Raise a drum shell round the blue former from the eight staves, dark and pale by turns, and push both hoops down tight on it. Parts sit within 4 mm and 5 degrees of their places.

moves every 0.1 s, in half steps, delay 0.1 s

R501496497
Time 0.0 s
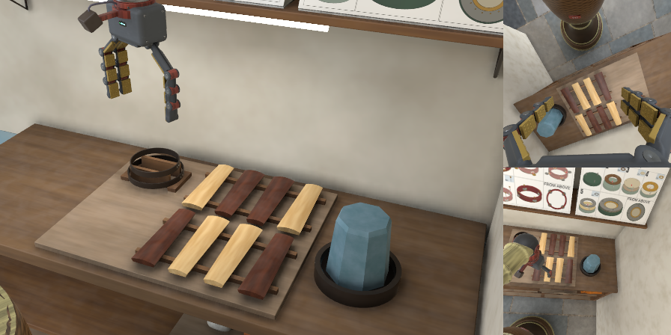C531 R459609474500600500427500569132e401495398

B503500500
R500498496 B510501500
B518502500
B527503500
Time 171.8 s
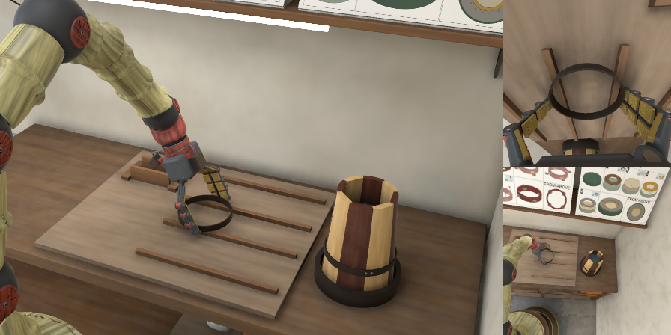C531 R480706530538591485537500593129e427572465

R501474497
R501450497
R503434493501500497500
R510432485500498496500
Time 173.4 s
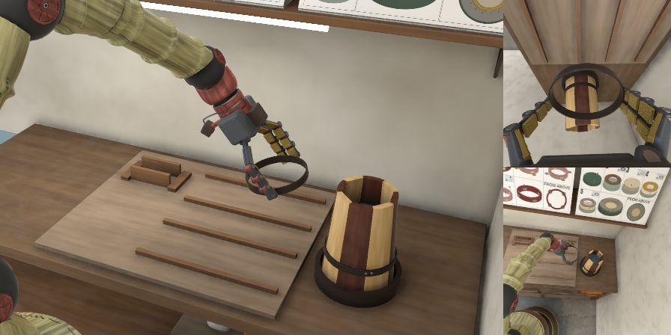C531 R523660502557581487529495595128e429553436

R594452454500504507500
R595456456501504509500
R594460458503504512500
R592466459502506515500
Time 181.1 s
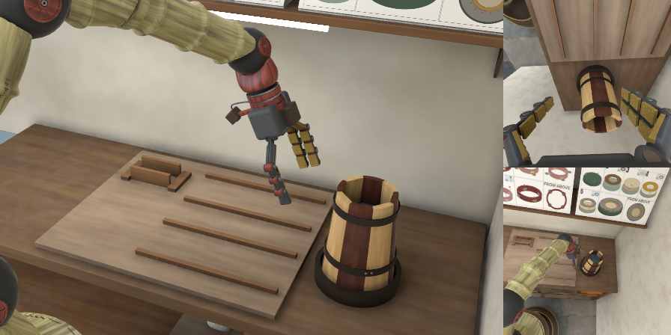C531 R527655488537592486537500593132e433550430

done
